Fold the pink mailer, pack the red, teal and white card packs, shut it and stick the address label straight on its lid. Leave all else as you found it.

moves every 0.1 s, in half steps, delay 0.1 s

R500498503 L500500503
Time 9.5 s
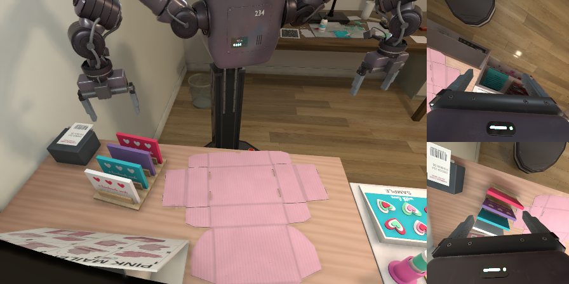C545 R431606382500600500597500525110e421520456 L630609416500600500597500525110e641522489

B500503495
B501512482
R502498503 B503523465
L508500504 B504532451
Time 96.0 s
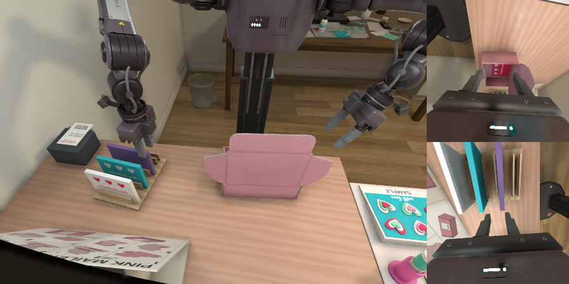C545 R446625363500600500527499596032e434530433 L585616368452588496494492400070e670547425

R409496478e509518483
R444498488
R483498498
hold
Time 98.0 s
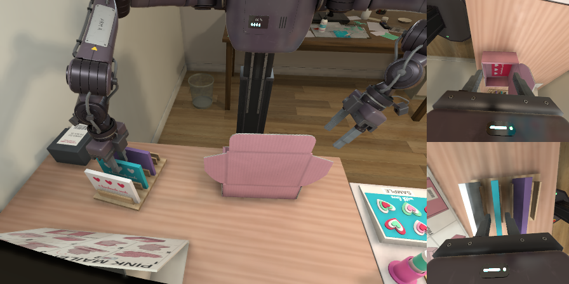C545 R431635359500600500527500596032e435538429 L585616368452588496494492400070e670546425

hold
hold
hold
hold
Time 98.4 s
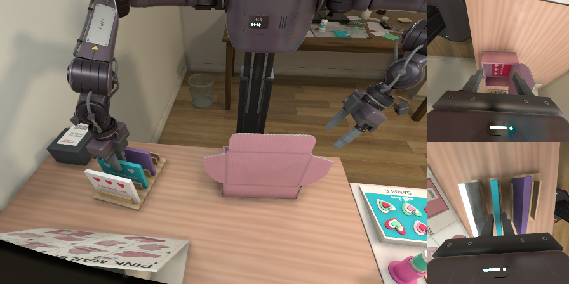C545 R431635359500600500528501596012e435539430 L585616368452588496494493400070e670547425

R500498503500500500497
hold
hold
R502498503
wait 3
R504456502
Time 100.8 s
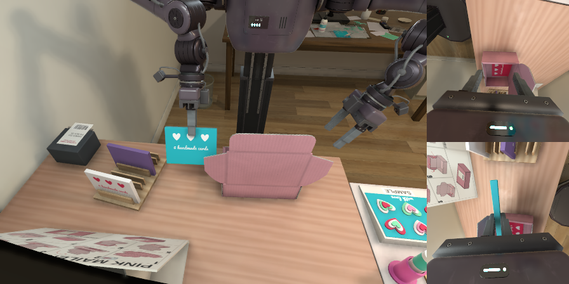C545 R492612367497590457506543590011e434528434 L585616368452588496494493400070e670547425

R596508493e573482422
R598508491e580490424
R596508493e586492432
R596508493e591488441
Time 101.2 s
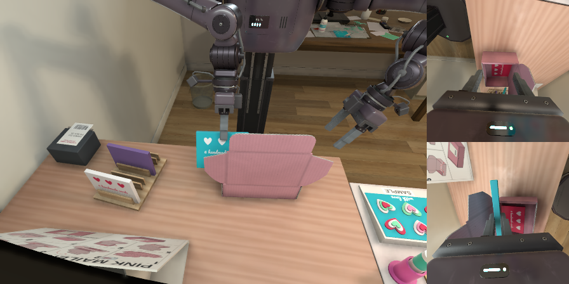C545 R514614365497591458506542590011e451524418 L586617368452588496494493400070e670546425

R596508493e596494447
R595508491
R586506493
R553502496
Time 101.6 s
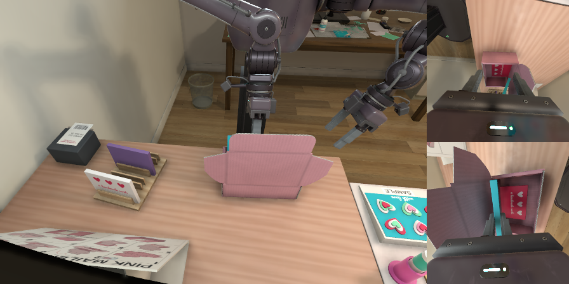C545 R535617363497591458506542590011e471524408 L586617368452588496494493400070e670547425

hold
R495498504
hold
hold
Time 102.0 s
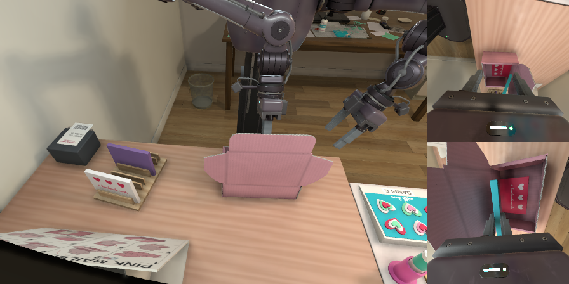C545 R537617363498591458506542590011e473524407 L585616368452588496494492400070e670547425

hold
hold
R498498501
hold
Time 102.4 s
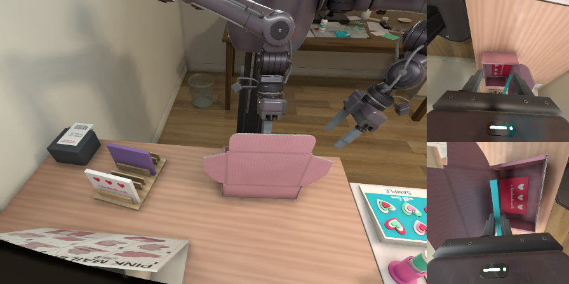C545 R538617362498591458506542590011e473524407 L586617368452588496494493400070e670547425

hold
hold
hold
R498528497
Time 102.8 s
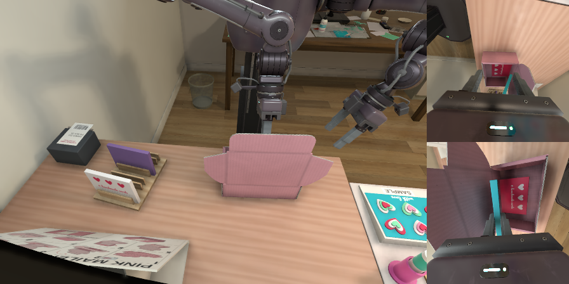C545 R537617362498591458506542590011e473524407 L586616368452588496494492400070e670547425

R497560490
R496572488500498500500e514538486
R497568487
R497552490
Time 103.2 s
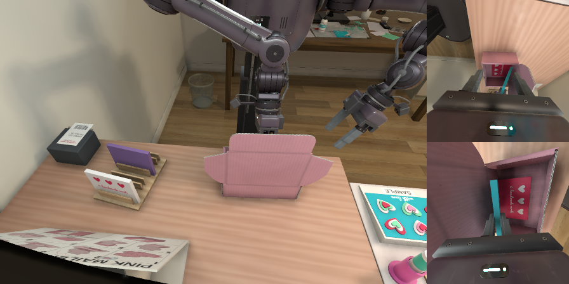C545 R537632359498591458505542590011e475532404 L586617368452588496494493400070e670547425

R497534492500500500540
R498514497498500501540
R498502501498500501540
R500500503500500500540
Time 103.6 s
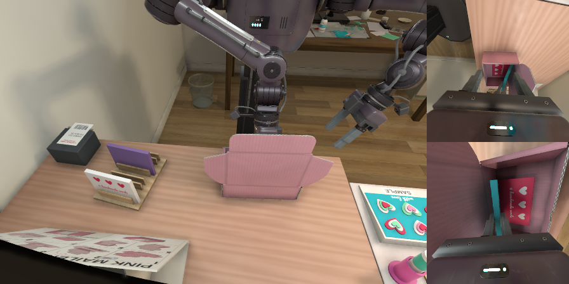C545 R537636358497590457505543590017e477535403 L586616368452588496494492400070e670547425

R498500501502500499540
R498498501500500500528
hold
hold
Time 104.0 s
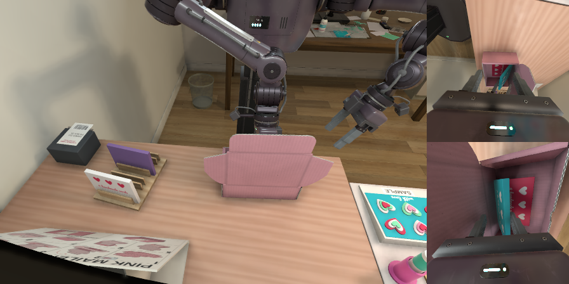C545 R537636358497590458505543590060e477535403 L586617368452588496494493400070e670547425

hold
hold
R498500504
R499508508
R498518514
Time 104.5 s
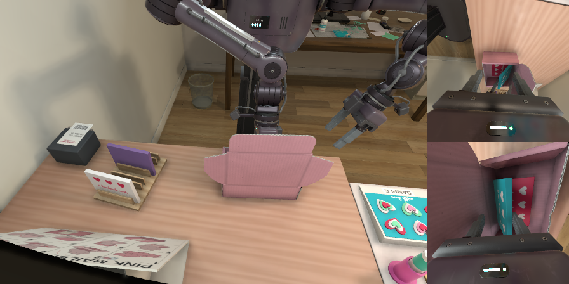C545 R537637358497590457505543590060e477536403 L586616368452588496494492400070e670547425

R498528520
R499534524
R500538526
R499538521e508522497
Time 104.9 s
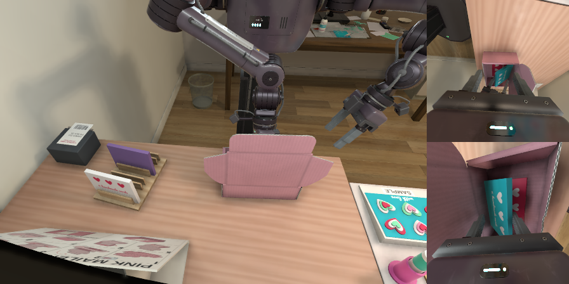C545 R537645363497590458505543590060e477541403 L586616368452588496494492400070e670547425

R500540516e510522497
R500540513502500499500e510522497
R499528518514500499500
R499514521527500499500
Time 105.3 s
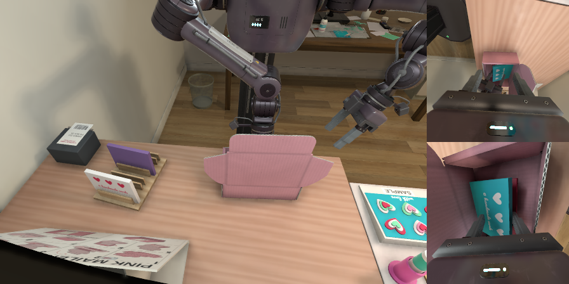C545 R537653366498592462505538592060e479545402 L586617368452588496494493400070e670547425

R499506524533500497500
R499504524532500498500
R498502517520500499500
hold
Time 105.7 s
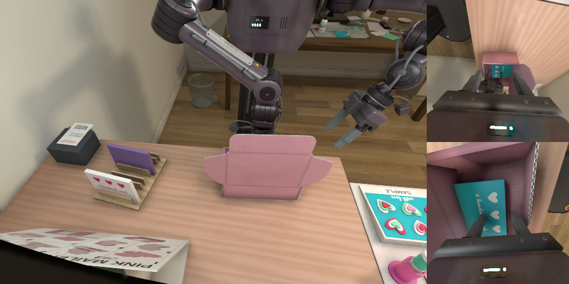C545 R537654370499598482505518598060e479546402 L586616368452588496494492400070e670547425

R500498503
hold
R497492502
R487464500506500498500
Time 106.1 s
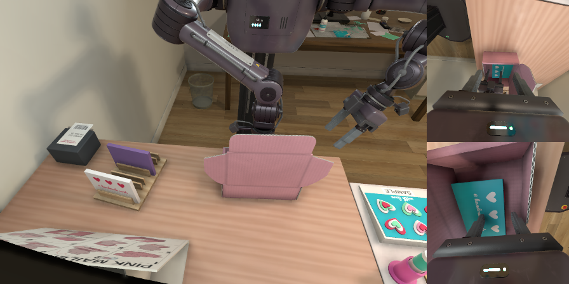C545 R537654370499598482505518598060e478546402 L586616368452588496494492400070e670547425

R478434497512500498500
R472420497513500500500e477448510
R468422498513500500472
R443444499510504500500
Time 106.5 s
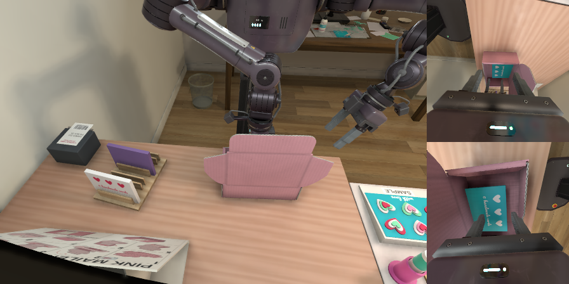C545 R532638369499600491505509599060e472536404 L586616368452588496494492400070e670547425

R416468503506510498500
R401480507504512499500
R398480507504512499500
R401478504504512499500e439486538
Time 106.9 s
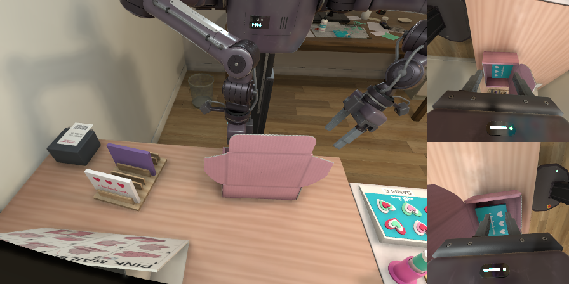C545 R512632370500600495513505599032e456533412 L585616368452588496494493400070e670547425

R403478506503512500500e445484541
R403480506503512500500e447492542
R403480503503512500500e454492542
R402482496503512500500
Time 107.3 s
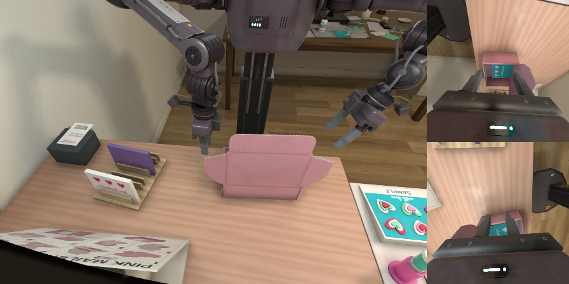C545 R490628370500600498522502597032e444530422 L586616368452588496494492400070e670547425

R403484490503508500500
R404488482503506500500
R405492473
R407494467500502500500
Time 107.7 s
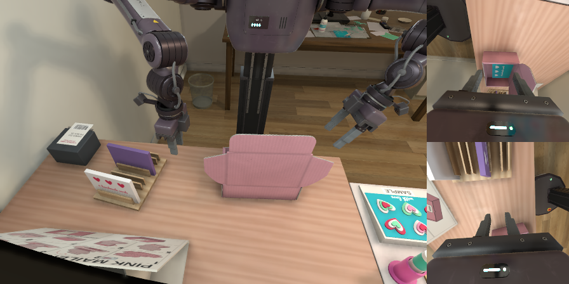C545 R469625366500600500527500596032e438530429 L585616368452588496494492400070e670547425

R411496461e507498492
R411498461
R412496460
R413498462
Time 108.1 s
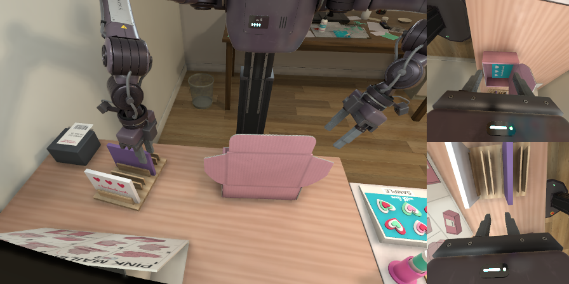C545 R449625357501600500528500596032e439530427 L585616368452588496494492400070e670547425

R411498461
R409496460
R417496463
R451496477
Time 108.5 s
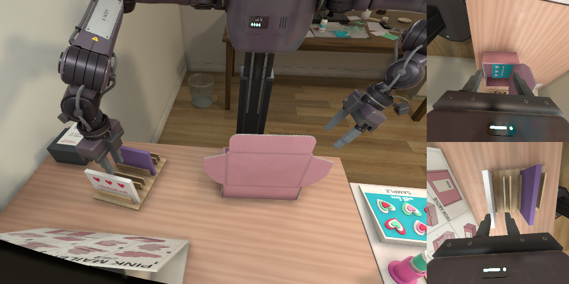C545 R429625348501600500528500596032e446535419 L585616368452588496494492400070e670547425

hold
hold
hold
hold
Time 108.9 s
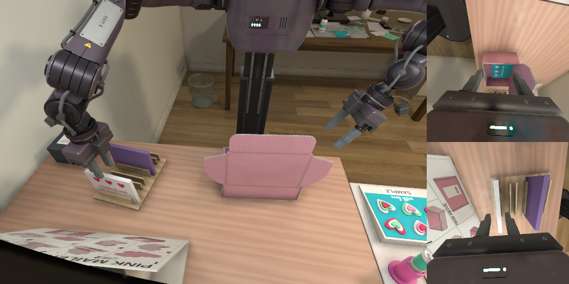C545 R427624346500600499528500596032e447535418 L585616368452588496494492400070e670547425

R500500503
R500508503
R501520504
R502528506
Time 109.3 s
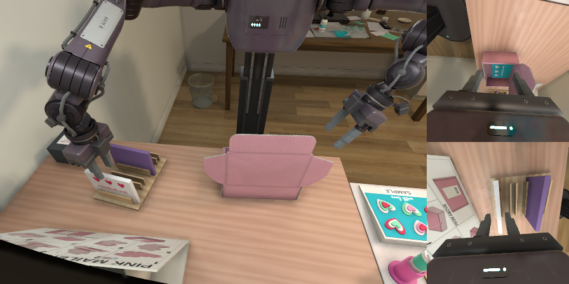C545 R427627346500600500528500596032e447537418 L585616368452588496494493400070e670547425

R502532506501500502500
R502532506
R501532504e510538487
R502524503500502500500
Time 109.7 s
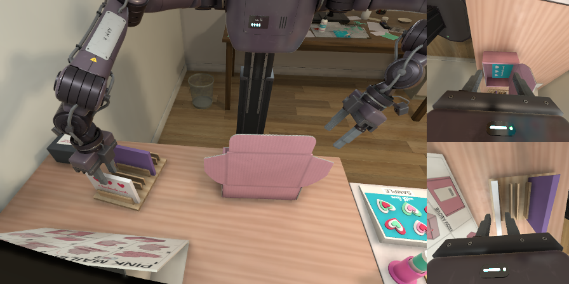C545 R427634346500600500528500596032e448542416 L585616368452588496494492400070e670547425

hold
hold
R501496504500500500478
R501498504
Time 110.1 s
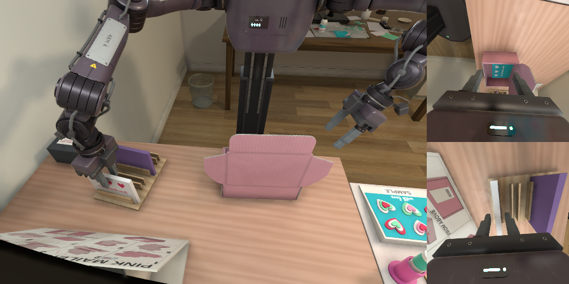C545 R427635347500600501529500596032e448543416 L585616368452588496494492400070e670547425

hold
hold
hold
hold
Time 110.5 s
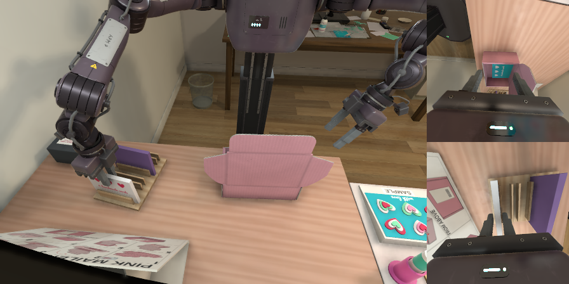C545 R427636346500600501529499596012e448544416 L585616368452588496494493400070e670547425

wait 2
R502498506500500500497
R502490506
R505452503
R511412501
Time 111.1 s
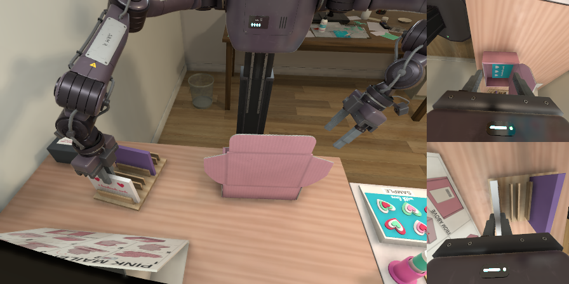C545 R427632346500600501529499596011e448541416 L585617368452588496494493400070e670547425

R526398497
R545404495
R560414496497498500500
R567426501494496502500e498452517
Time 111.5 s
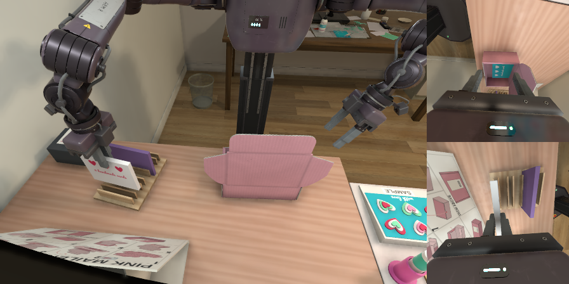C545 R436611345500600499528501596011e448530418 L585616368452588496494492400070e670547425

R564456516490494503500e476460534
R560484531486492501500e457476549
R559498540483490501500
R569508548478488502500
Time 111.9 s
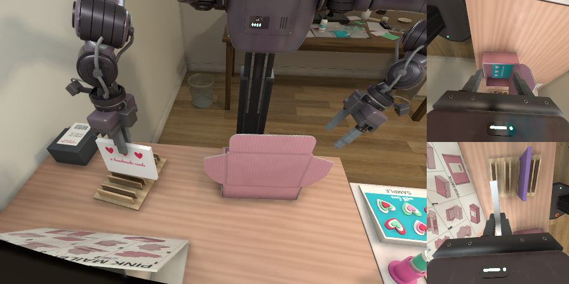C545 R450605350498599489522511597011e439524430 L585616368452588496494493400070e670547425

R579516555474486503500
R586516557472486504500
R588514556475486504500
R591516553477486503500
